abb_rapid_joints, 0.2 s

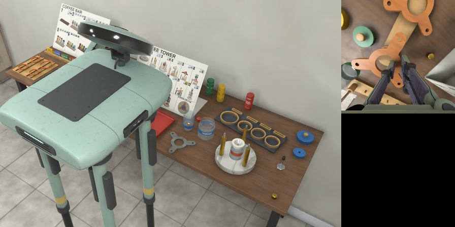R joints -85 93 85 63 -90 -96 167, 616 517 84, 0 0 -100, 57 -82 0, 15. Torso joints 608. Base. Camera -608 -697 1253, 63 40 -66, 55 -83 2
MoveAbsJ [-84.5,92.7,85.3,63.1,-90.5,-95.6,166.5], vmax, fine, tool0;
g_MoveTo 14.8;
Set_torso [607.6];
Set_base [0.0,0.0,0.0];

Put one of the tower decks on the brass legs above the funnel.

MoveAbsJ [-86.5,96.3,84.1,68.8,-93.9,-98.0,162.3], vmax, fine, tool0;
g_MoveTo 9.0;
Set_torso [605.2];
